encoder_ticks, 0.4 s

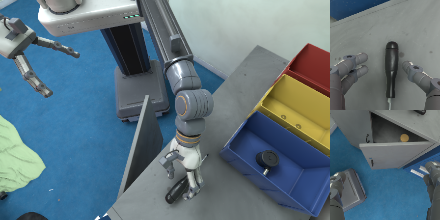R joints 4 112 12 29 -93 24, 527 -87 1125, 32 47 -83, 91 -40 12, 126, tips 0 -75 146, 12 74 147, -12 74 147. L joints 6 89 250 24 -53 13, 869 184 972, 63 -25 -74, -73 -53 -44, 56, tips 0 37 146, 12 -36 147, -12 -36 147. Torso joints 656. Camera 859 177 1472, -41 1 -91, 18 98 -7
2097,3323,12,2381,991,2320,126,0,-75,146,12,74,147,-12,74,147,2121,3060,250,2318,1449,2197,56,0,37,146,12,-36,147,-12,-36,147,656

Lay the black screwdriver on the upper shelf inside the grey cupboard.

2097,3323,12,2381,991,2320,126,0,-75,146,12,74,147,-12,74,147,2117,3049,251,2319,1461,2196,53,0,35,146,12,-34,147,-12,-34,147,656
